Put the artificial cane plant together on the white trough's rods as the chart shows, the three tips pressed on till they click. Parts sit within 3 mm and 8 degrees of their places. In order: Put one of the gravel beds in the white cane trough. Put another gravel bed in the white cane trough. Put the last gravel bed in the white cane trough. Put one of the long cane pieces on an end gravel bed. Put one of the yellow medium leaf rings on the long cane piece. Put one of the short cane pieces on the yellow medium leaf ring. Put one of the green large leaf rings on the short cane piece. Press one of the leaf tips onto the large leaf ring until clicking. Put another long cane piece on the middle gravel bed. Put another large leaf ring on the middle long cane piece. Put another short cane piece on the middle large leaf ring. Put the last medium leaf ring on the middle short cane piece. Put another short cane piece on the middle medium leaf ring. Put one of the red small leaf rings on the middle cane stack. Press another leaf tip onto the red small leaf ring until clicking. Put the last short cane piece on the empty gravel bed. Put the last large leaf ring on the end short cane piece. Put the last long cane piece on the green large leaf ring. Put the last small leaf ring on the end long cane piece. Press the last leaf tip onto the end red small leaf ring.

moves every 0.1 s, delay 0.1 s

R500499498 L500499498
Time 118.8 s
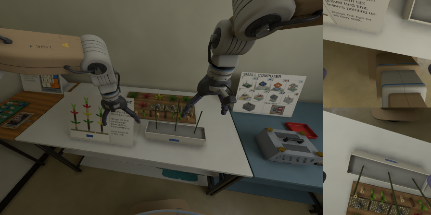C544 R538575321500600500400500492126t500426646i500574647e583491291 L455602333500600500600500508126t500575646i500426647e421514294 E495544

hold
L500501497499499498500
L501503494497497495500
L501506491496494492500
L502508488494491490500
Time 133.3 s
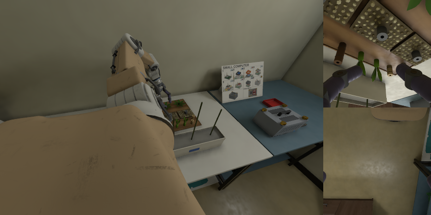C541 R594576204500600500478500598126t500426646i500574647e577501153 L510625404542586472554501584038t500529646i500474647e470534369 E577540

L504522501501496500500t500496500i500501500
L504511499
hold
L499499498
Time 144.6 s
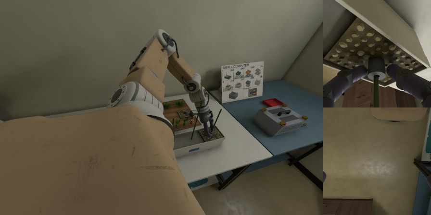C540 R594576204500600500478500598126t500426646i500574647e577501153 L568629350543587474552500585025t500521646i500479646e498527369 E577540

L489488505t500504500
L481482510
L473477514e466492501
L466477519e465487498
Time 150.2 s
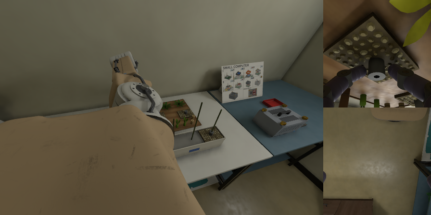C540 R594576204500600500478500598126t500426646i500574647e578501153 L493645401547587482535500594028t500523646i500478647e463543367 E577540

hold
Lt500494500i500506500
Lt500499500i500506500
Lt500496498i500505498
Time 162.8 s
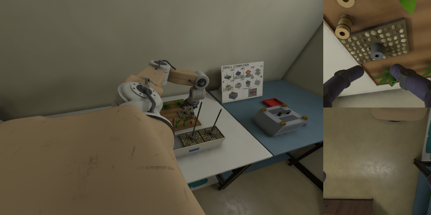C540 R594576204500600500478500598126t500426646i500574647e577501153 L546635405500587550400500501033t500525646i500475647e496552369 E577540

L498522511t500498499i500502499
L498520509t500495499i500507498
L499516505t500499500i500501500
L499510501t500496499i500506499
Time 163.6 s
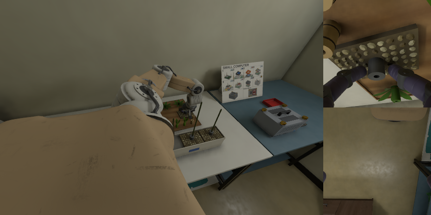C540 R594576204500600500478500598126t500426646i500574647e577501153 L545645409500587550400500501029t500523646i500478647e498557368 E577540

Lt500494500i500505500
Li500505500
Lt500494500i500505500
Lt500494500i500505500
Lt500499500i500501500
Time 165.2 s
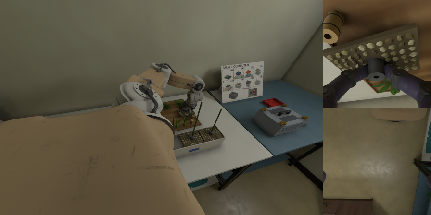C540 R594576204500600500478500598126t500426646i500574647e577501153 L545638409501587550400500501015t500515646i500484646e496553369 E577540

L499485499
L499492498
hold
hold
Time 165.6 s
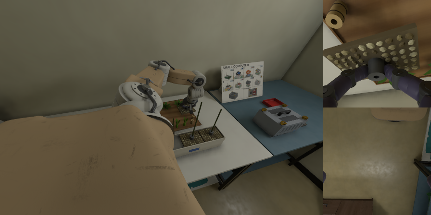C540 R594576204500600500478500598126t500426646i500574647e577501153 L545634409501587550400500501015t500515646i500484646e495552369 E577540

L500492499500505500500
L499485499500510500500
L498478499500516500500
L497474498500521500500
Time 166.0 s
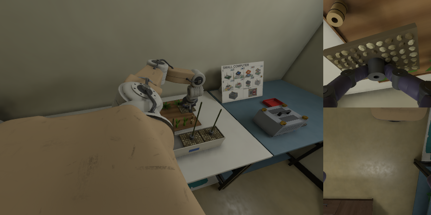C540 R594576204500600500478500598126t500426646i500574647e577501153 L545630409505587550401500511015t500515646i500484646e490549370 E577540

L495472495500525500500
L493473492500527500500
L489475487500528500500
L487477483499528500500
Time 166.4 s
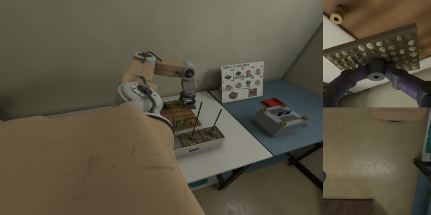C540 R594576204500600500478500598126t500426646i500574647e577501153 L544620407522587545411499545015t500515646i500484646e475541370 E577540

L485478480499528500500
L485478479500528499500
L485479479500528499500e465485487
L485480480499528500500
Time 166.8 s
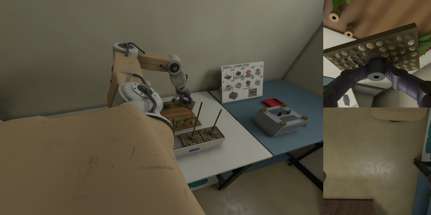C540 R594576204500600500478500598126t500426646i500574647e577501153 L539612399538586533435499576014t500515646i500484646e459533366 E577540

L485480480499528500500
L484480480499529500500
L485479480499529500500
L486479480499528500500
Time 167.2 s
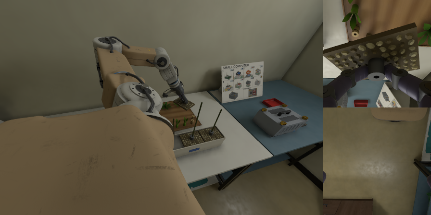C540 R594576204500600500478500598126t500426646i500574647e578501153 L532603390548587513475500597014t500515646i500484646e449528360 E577540

L486479480500528500500
L485479480500528500500
L485480480499527500500
L486480479499528500500
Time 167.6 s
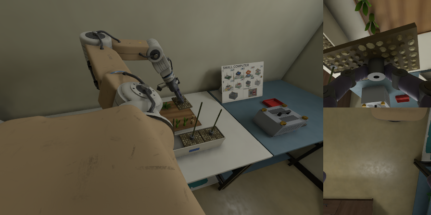C540 R594576204500600500478500598126t500426646i500574647e578501153 L527596382549587496509499600014t500515646i500484646e445524357 E577540

L486480479499528500500
L486479479499528500500e507490501
L486479480499528500500
L487479480499528500500
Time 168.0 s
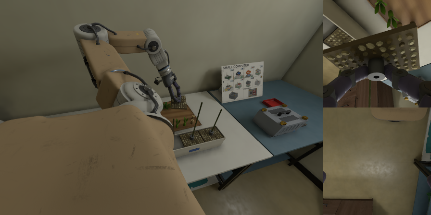C540 R594576204500600500478500598126t500426646i500574647e578501154 L521587373543587475551499586014t500515646i500484646e446519356 E577540

L487480480499528500500
L488480478500529500500
L490483477500528500500
L492485475499528501500e521473498
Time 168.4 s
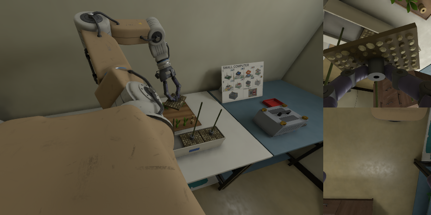C540 R594576204500600500478500598126t500426646i500574647e578501153 L516580364530587461581499559015t500515646i500484646e451510355 E577540

L495488472499527501500e522474497
L498490470499528500500
L499492469499528500500
L498493469500527500500
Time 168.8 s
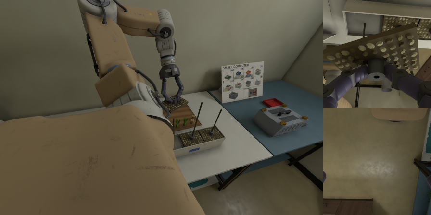C540 R594576204500600500478500598126t500426646i500574647e577501154 L514577354514587452596500528015t500515646i500484646e459501354 E577540

L498496466500524500500
L498499464499519500500
L498503469499511500500
L499504476
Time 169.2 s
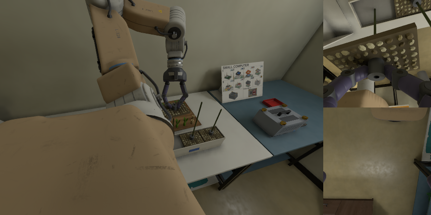C540 R594576204500600500478500598126t500426646i500574647e577501154 L513576341498587450600501497014t500515646i500484646e462500354 E577540

L499502486500501499500
hold
L499499498
hold
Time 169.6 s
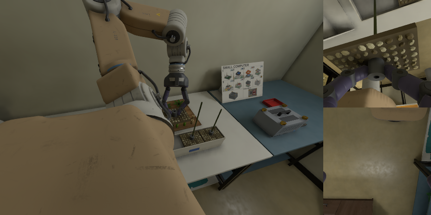C540 R594576204500600500478500598126t500426646i500574647e577501154 L513577336497587451600500494014t500515646i500484646e461502355 E577540

hold
L499500499
L499502499
L499503499
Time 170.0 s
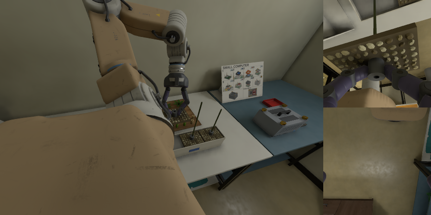C540 R594576204500600500478500598126t500426646i500574647e577501154 L513578336497587450600500495014t500515646i500484646e461502355 E577540

L499504499
L499505498
L499507498
L499511499
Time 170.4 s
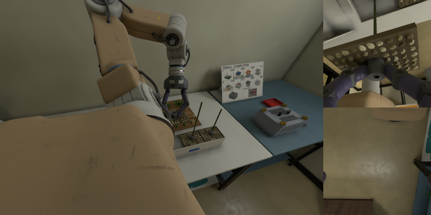C540 R594576204500600500478500598126t500426646i500574647e577501154 L513581336497587450600500494014t500515646i500484646e461504356 E577540

L499515499
L499521499
L499527499
L499534499
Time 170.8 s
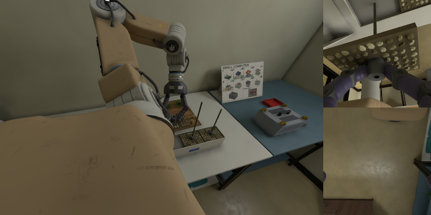C540 R594576204500600500478500598126t500426646i500574647e577501154 L513590336497587450600500495014t500515646i500484646e463508360 E577540

L499540499
L499542499
L499542499
L499539498
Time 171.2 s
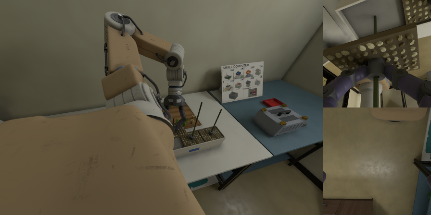C540 R594576204500600500478500598126t500426646i500574647e577501154 L513608336497586450600500494014t500515646i500484646e467518365 E577540

L499535498
L499527499
L499521499
L499514499
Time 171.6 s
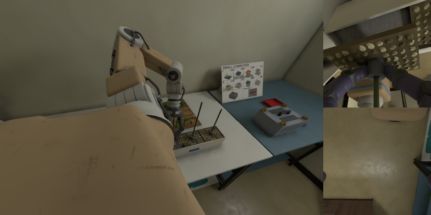C540 R594576204500600500478500598126t500426646i500574647e577501153 L513620336497586450600500494014t500515646i500484646e470527368 E577540

L499508499
L499502499
hold
hold
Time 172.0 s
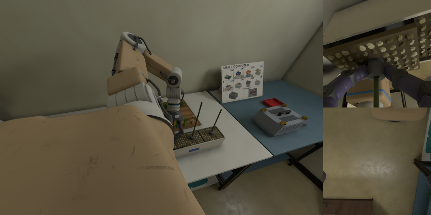C540 R594576204500600500478500598126t500426646i500574647e577501153 L513624336497587450600500495014t500515646i500484646e471528369 E577540

L499501499500501500500
L499504499
L499507499
L499507499
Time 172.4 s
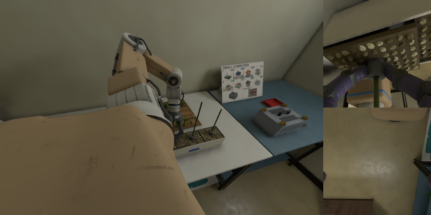C540 R594576204500600500478500598126t500426646i500574647e577501154 L513626336497587450600500494014t500515646i500484646e471530369 E577540

L499506499
L499505499
L499503499
hold
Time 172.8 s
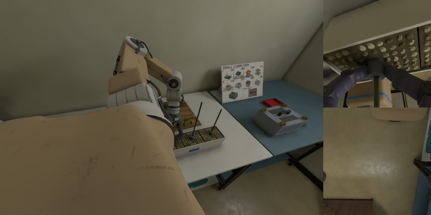C540 R594576204500600500478500598126t500426646i500574647e577501153 L513629336497587450600500494014t500515646i500484646e472532369 E577540

hold
L499499498t500489495i500517493
Lt500496498i500506498
Lt500501500i500499500
Lt500503500i500497500
Lt500504500i500496500
hold
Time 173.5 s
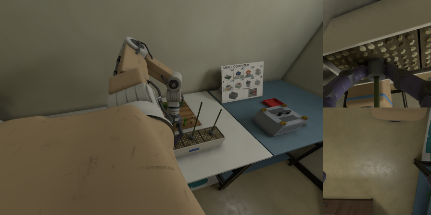C540 R594576204500600500478500598126t500426646i500574647e577501154 L513629336497587450600500494022t500519646i500480646e472532369 E577540

Lt500503500
Lt500503500
L500498500t500505500i500497500
L500492506
L500486514
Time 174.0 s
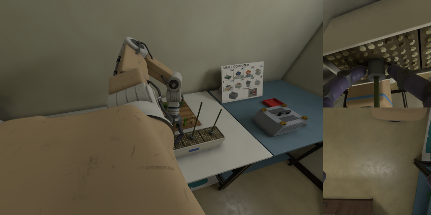C540 R594576204500600500478500598126t500426646i500574647e577501154 L513629336497587450600500494029t500523646i500478646e472532369 E577540

L500480524500497500500
L500477532500493500500
L498481540500486500500
L495488543500479500500
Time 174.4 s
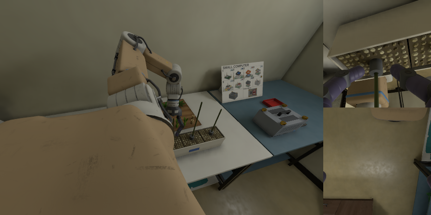C540 R594576204500600500478500598126t500426646i500574647e577501154 L514621348500587450600500500032t500525646i500476646e470525368 E577540

L490496547500474500500
L487501546500474500500
L486504545501474500500t500496499i500506499
L487506543501474500500t500499500i500501500
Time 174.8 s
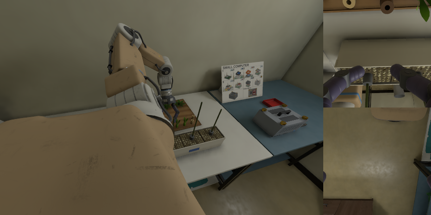C540 R594576204500600500478500598126t500426646i500574647e577501153 L510621370520586454592500540031t500524646i500477646e466523366 E577540

L491511531501476500500t500494499i500508498
L496516519501478500500t500500501i500499501
L501517505501483500500i500498501
L502515499501487500500
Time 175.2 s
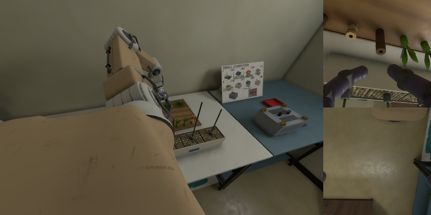C540 R594576204500600500478500598126t500426646i500574647e578501153 L509627379533587462575501566026t500522646i500479646e463526366 E577540

L502508497
L501502497
L500499498
hold
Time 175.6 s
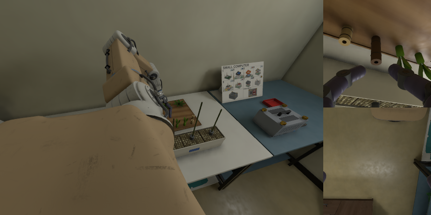C540 R594576204500600500478500598126t500426646i500574647e577501153 L509629379535587464572500570028t500523646i500478647e462527366 E577540

L499499499
L501505497
L503512494
L505518492
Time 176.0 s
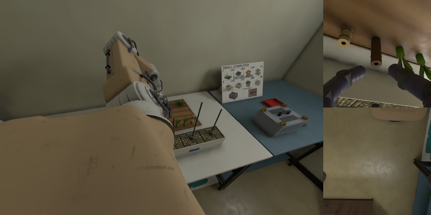C540 R594576204500600500478500598126t500426646i500574647e577501153 L510633378535587464572500570028t500523646i500478647e463529366 E577540

L505521492t500499500i500501500
L504519493t500495498i500506498
L503516495t500499500i500501500
L501510496i500501500
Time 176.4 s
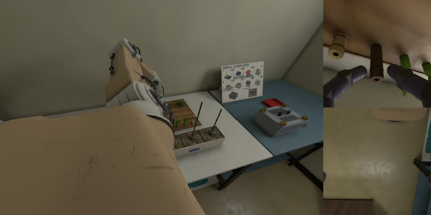C540 R594576204500600500478500598126t500426646i500574647e577501153 L512641375534587464572500570022t500520645i500481646e466534368 E577540

L500504497i500499501
hold
L499499499
hold
Lt500494500i500505500
hold
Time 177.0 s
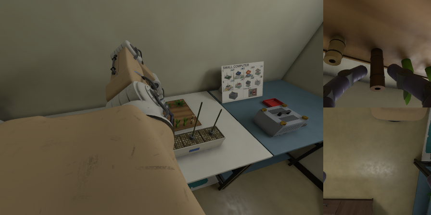C540 R594576204500600500478500598126t500426646i500574647e577501153 L512642375535587464572500570025t500521646i500480647e466535368 E577540

Lt500494500i500505500
Lt500494500i500505500
Lt500499500i500503500
Lt500494497i500509496
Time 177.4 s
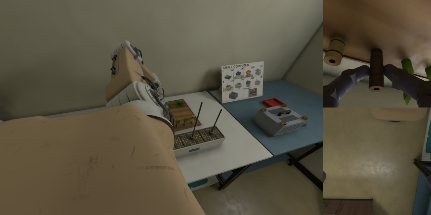C540 R594576204500600500478500598126t500426646i500574647e577501153 L512642375535587464572500570014t500515647i500484647e466535368 E577540

Lt500489495i500517492
Lt500484493i500523489
L500497499t500485493i500521490
L500495499t500485493i500521490
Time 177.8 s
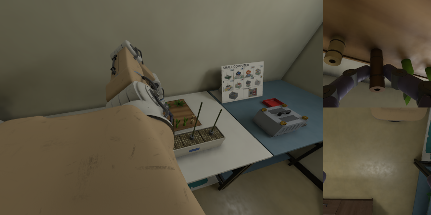C540 R594576204500600500478500598126t500426646i500574647e577501153 L512642375535587464572500570011t500514646i500486646e466535368 E577540

L499491499
L499487498
L500482498
L500479499
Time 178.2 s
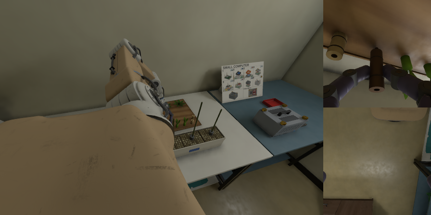C540 R594576204500600500478500598126t500426646i500574647e577501153 L512638375535587465572500570011t500513646i500486646e464532367 E577540

L500480499
L499484499
L499488499
hold
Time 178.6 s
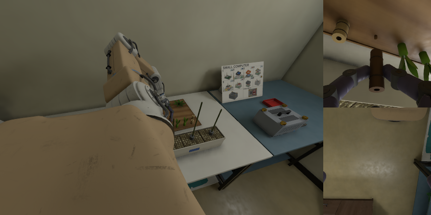C540 R594576204500600500478500598126t500426646i500574647e577501153 L512631375534587465572500570011t500513646i500486646e462528366 E577540

hold
hold
hold
L499487498
L500475498500499500500e491490495
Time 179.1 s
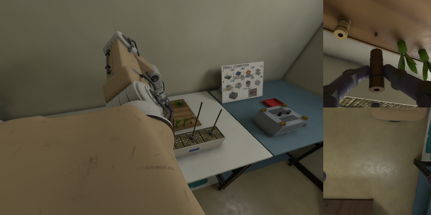C540 R594576204500600500478500598126t500426646i500574647e577501153 L512631375534587464572500570011t500513646i500486646e462527366 E577540

L501462498
L502454497500499500500
L504448495499498500500
L507445494499498499500
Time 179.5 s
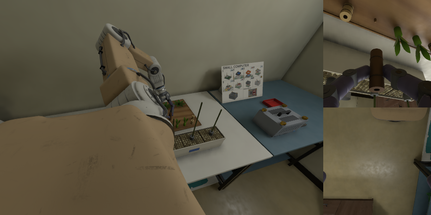C540 R594576204500600500478500598126t500426646i500574647e578501153 L514612374535587465570500571011t500513646i500486646e456518361 E577540

L511444492499497499500
L516447490500497500500
L526453488499497500500
L535460486499496500500
